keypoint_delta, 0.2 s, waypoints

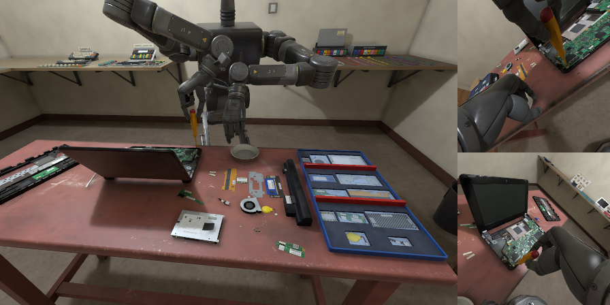R -125 256 633, -3 99 -13, -96 -7 -28, 8, tips 16 30 125, 16 60 126, 7 45 63, -10 43 56, -22 41 51. L -3 356 656, 0 100 0, 18 0 98, 9, tips 15 -30 125, 15 -64 126, 6 -43 75, -10 -40 66, -21 -39 60. Base. Camera 399, -1 54 84, 100 2 0

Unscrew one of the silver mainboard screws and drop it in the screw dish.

R500499500493500497508501502t501510497i501490497m500500500r500499501l500500500 L500500500t500500500i500500500m500500500r500501499l500500499 B500500500
